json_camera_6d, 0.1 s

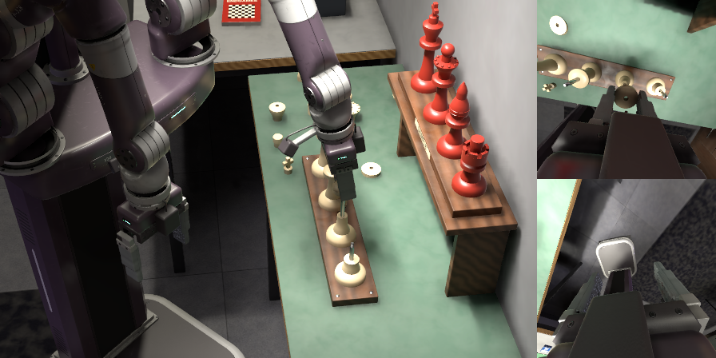R -177 119 1321, 2 75 66, -64 52 -57, 94. L 139 10 1500, 19 72 67, 15 65 -74, 40. Base. Camera 1163, -2 -75 -66
{"right": {"position": [-0.177, 0.119, 1.321], "rotation": [0.770, 0.413, -0.487, -0.638, 0.520, -0.567], "gripper": 0.094}, "left": {"position": [0.139, 0.010, 1.500], "rotation": [0.970, -0.241, -0.020, 0.147, 0.653, -0.743], "gripper": 0.040}, "base": [0.000, 0.000, 0.000]}

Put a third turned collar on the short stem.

{"right": {"position": [-0.178, 0.118, 1.321], "rotation": [0.770, 0.413, -0.487, -0.638, 0.520, -0.568], "gripper": 0.094}, "left": {"position": [0.139, 0.013, 1.503], "rotation": [0.970, -0.242, -0.021, 0.147, 0.653, -0.743], "gripper": 0.035}, "base": [0.000, 0.000, 0.000]}
